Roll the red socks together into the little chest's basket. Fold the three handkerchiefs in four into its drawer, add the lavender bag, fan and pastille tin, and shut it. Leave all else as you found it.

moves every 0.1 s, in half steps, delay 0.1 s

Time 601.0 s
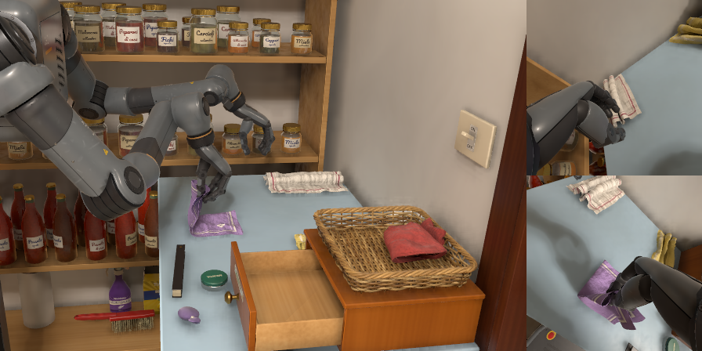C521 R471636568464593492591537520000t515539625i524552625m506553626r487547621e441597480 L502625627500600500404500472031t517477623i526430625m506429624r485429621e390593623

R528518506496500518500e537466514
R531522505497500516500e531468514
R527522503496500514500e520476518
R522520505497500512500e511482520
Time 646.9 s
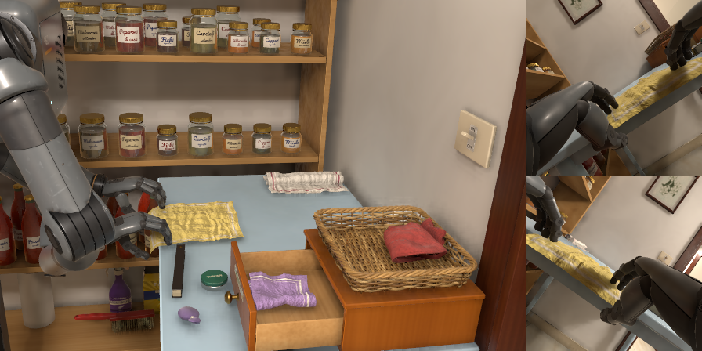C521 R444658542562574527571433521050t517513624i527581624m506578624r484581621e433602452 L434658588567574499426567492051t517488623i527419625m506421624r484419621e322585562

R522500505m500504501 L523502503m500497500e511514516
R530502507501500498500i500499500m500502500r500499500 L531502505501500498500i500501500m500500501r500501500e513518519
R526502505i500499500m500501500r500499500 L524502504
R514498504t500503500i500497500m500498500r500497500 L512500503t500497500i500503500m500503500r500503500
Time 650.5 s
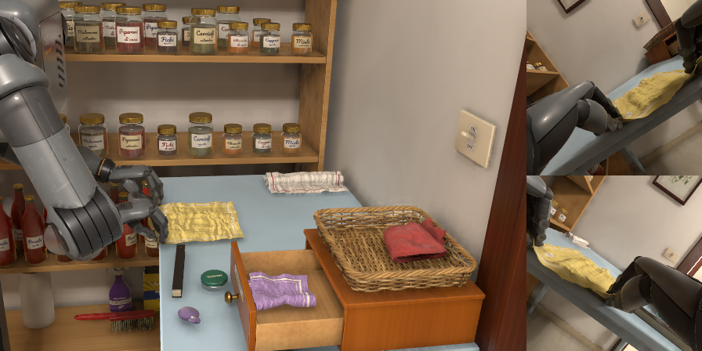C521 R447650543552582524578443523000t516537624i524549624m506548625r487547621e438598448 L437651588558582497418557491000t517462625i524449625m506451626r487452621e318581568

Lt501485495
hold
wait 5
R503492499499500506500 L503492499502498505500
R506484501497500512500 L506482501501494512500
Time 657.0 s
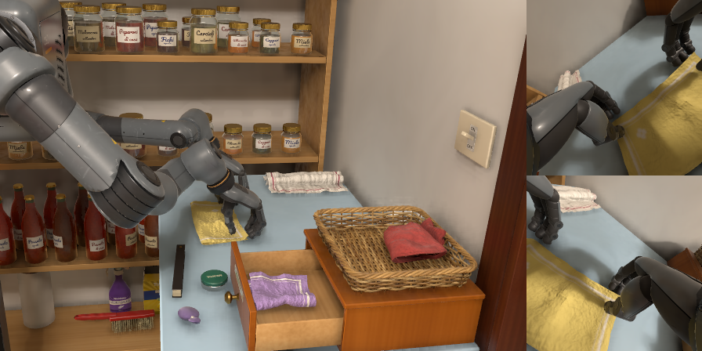C521 R494651553495600507596503528024t517527623i525567624m506567625r486567621e453588455 L485651598498600490401497489024t517473623i525433625m506433624r486433621e373603609

hold
R500500500501500498500 L500502500501500498500
hold
hold
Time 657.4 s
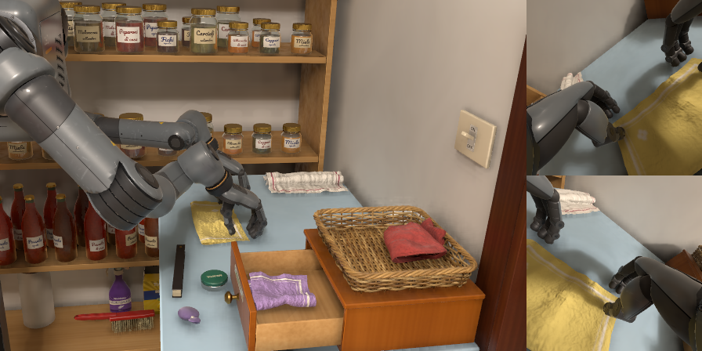C521 R494651553497600509596500528028t517525623i526569624m506569625r485570621e452589454 L486651598501600491401500489028t517475623i526431625m506431624r485431621e372603609

hold
R500494500t500498500i500501500m500502500r500502500e507492499 L500494500
R500486500t500497500i500502500m500503500 L500486500
R500478500i500502500r500502500 L500480500
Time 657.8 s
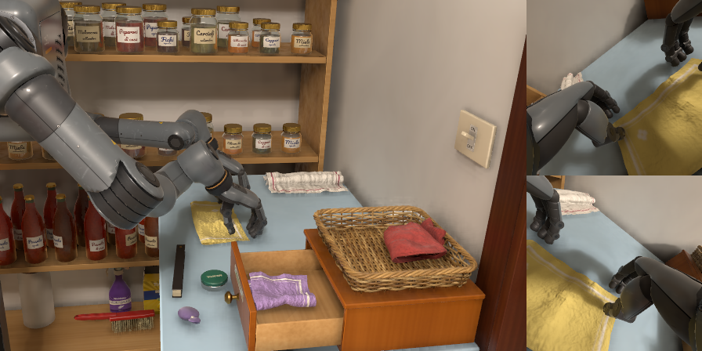C521 R494650553498600509596500528030t517524623i526570624m506570625r485570621e452588454 L486650598501600491401500489028t517475623i526431625m506431625r485430621e372603609

R500476500t500497500i500502500m500502500r500502500 L499476502
R500474500i500502500m500502500r500502500 L499472502
R500474500t500497500i500503500m500502500r500503500 L499472502
R500478500m500502500 L501474503
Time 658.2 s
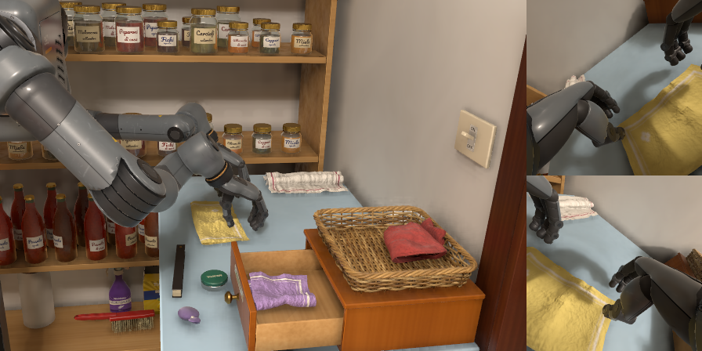C521 R494645553498600509596500528036t517521623i526573625m506573625r485573621e453587453 L485645599501600491401500489028t517475623i526431625m506431625r485430621e372602610

R500484500t500497500i500503500m500502500r500502500 L500476504t500501500i500499500m500499500r500499500
R497490503498496499500m500503500r500502500 L501476507
R494492504498490499500t500498500i500502500r500502500 L504476511500498500500t500502500i500498500m500498500r500498500
R490494507498484499500t500497500i500503500m500503500r500503500 L509478515i500499500r500499500
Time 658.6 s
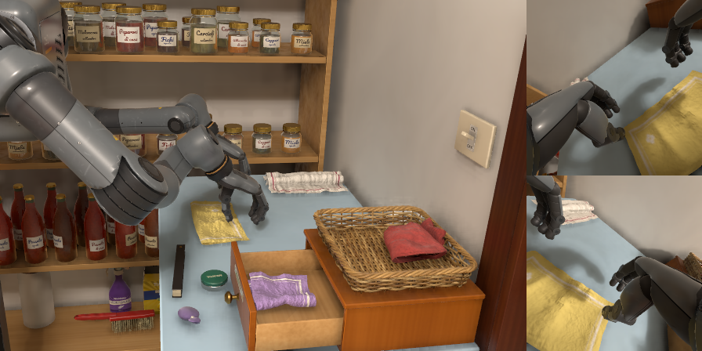C521 R493642554498600508595500530041t517518623i526576625m506576625r485576621e454586453 L486640600501600491401500489030t517476623i526430625m506430625r485430621e372601611

R486494511498478499500 L513478521502496501500t500502500i500499500r500499500
R483494514496474498500t500497500i500503500m500503500r500503500 L515478526504494502500i500499500m500499500r500499500
R480494515497470497500e515482496 L515480531502494501500t500502500m500499500
R478494519497466497500t500497500i500503500m500503500r500503500 L519478535502494501500i500499500r500499500
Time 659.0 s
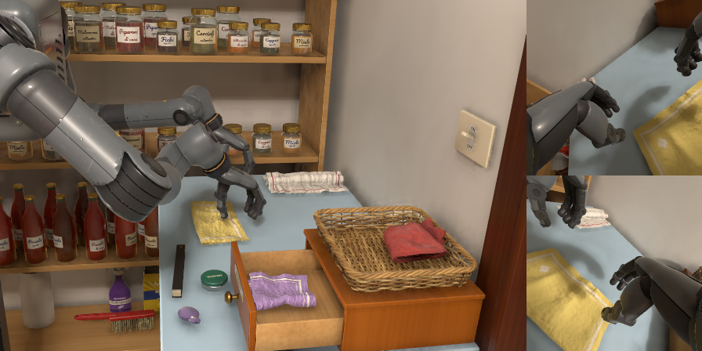C521 R490641556498600505589500546047t517515623i526579625m506579625r485579621e456584452 L488635605501600493401499486033t517478623i526429625m506428625r485428621e375600613

R477496518496464498500i500502500 L520480538504494500500i500499500m500499500r500499500
R476496520496462498500t500496500i500503500m500503500r500504500 L524480539504492500500i500499500m500499500r500499500
R477498518496462498500t500498500m500502500r500502500 L524480539504492502500t500501500i500498500m500498500r500498500
R479498517496466498500t500496500i500504500m500503500r500504500 L524480539504492502500
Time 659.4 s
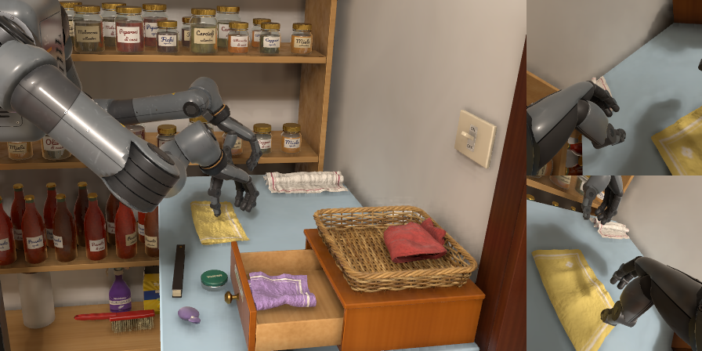C521 R485640560499600502573499568053t516512623i527582625m506582625r484582621e459580452 L493631613501600495402499480035t516479623i526427625m506427625r485427621e380599616

R481498518497468497500t500498500i500502500r500502500 L522482538504492500500t500502500
R482498516499470497500t500496500i500503500m500503500r500504500 L520484538504492500500i500499500m500499500r500499500
R483500514498472499500t500498500r500502500 L521486536504492500500t500502500i500499500m500499500r500499500
R485502515500472500500t500496500i500504500m500504500r500503500e517476510 L519488530504494502500i500499500m500499500r500499500
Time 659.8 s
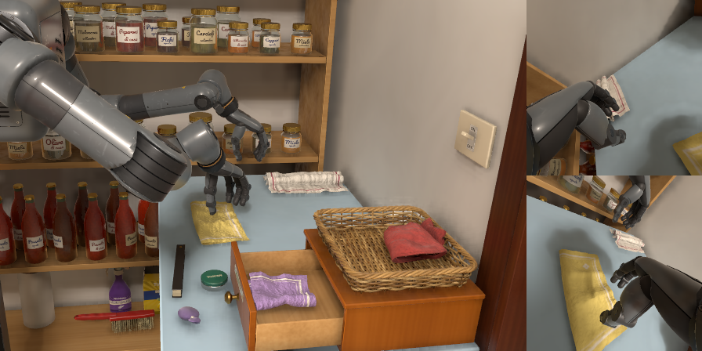C521 R481640563500600500555500584060t516509623i527585625m506585625r484585621e462576453 L498627621500600498403500475038t516481623i526426625m506426625r485425621e385597618

R486506516502470501500t500498500i500502500m500502500r500501500 L517490525502494501500i500499500m500499500r500499500
R486506516502470501500t501496500i500504500m500504500r500503500 L513492521502496501500r500499500
R486508518500470500500t501498500i500502500m500502500 L509494515503498499500
R484510517501470498500t500496500i500504500m500504500r500504500 L505498509
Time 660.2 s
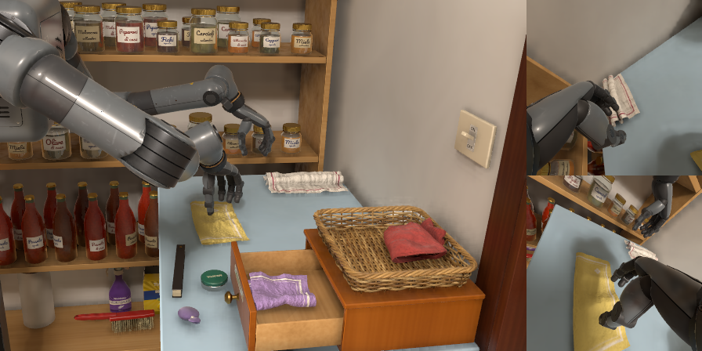C521 R478641567500600501535499594067t517505623i527588625m506589625r484588621e465571456 L501625626499600499404499471040t516481623i526425625m506425625r485424621e390596619

R486510516503472499500t500498500i500502500m500502500
R487512514502474501500t500496500i500503500m500503500r500504500
R490512513500478500500t500498500r500502500
R491514509500482500500t500496500i500503500m500503500r500503500
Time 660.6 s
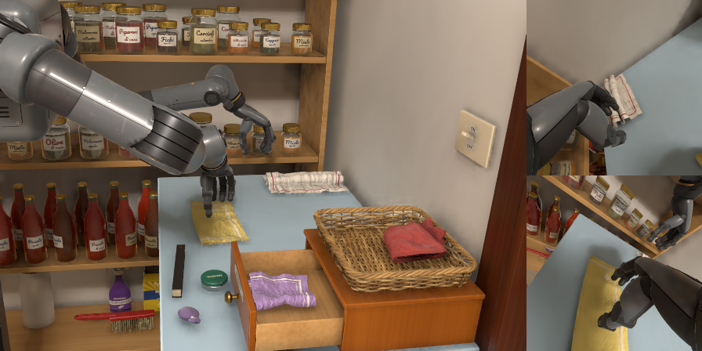C521 R475644570500600502515498599073t517502624i528591625m506592625r483592621e468567460 L502625627500600500404500471040t516481623i526425625m506424625r485424621e390596619

R492512508500486500500t500498500
R496514505500490500500t500497500i500503500m500503500r500503500
R498512504
R498514499
